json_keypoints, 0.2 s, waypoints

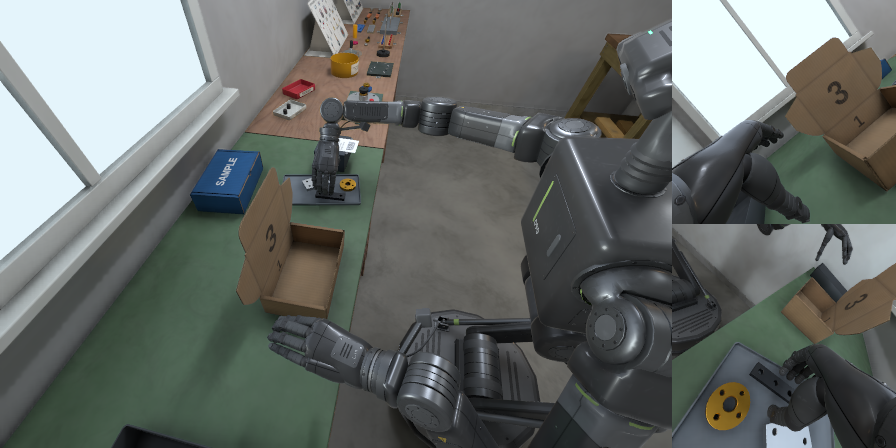R 600 -249 844, 5 -3 -100, -13 99 -3, 46, tips 15 16 125, 21 77 125, 4 78 125, -12 78 122, -28 80 110. L 491 288 949, 57 -11 -81, -80 14 -58, 96, tips 15 12 123, 21 -106 124, 4 -106 125, -13 -107 122, -28 -103 103. Base. Camera 389 470 1489, 17 -64 -74, -97 -26 0
{"right": {"points": [594.2, -245.8, 963.5, 604.3, -282.0, 844.8, 595.6, -216.2, 842.6], "thumb": [15.0, 16.0, 124.6], "index": [21.0, 77.2, 125.5], "middle": [4.1, 77.6, 125.3], "ring": [-12.0, 78.4, 121.6], "little": [-27.5, 79.9, 109.6]}, "left": {"points": [423.0, 301.0, 1047.2, 444.8, 295.6, 915.8, 537.9, 279.4, 983.2], "thumb": [15.5, 12.3, 122.9], "index": [21.0, -106.0, 124.1], "middle": [4.0, -106.1, 125.4], "ring": [-12.8, -107.2, 121.8], "little": [-27.7, -103.0, 103.0]}, "base": [0.0, 0.0, 0.000]}

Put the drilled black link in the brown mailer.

{"right": {"points": [595.0, -237.1, 964.5, 599.2, -269.3, 844.3, 590.5, -203.5, 844.6], "thumb": [15.1, 15.8, 124.6], "index": [21.2, 77.7, 125.4], "middle": [4.1, 77.7, 125.4], "ring": [-12.0, 78.2, 121.6]}, "left": {"points": [423.3, 301.3, 1046.9, 445.1, 295.7, 915.5, 538.2, 279.6, 982.9], "thumb": [15.4, 12.5, 123.4], "index": [21.5, -105.3, 124.8], "middle": [3.9, -106.3, 125.4], "ring": [-12.9, -107.3, 121.8], "little": [-27.9, -104.2, 101.9]}, "base": [0.0, 0.2, 0.000]}
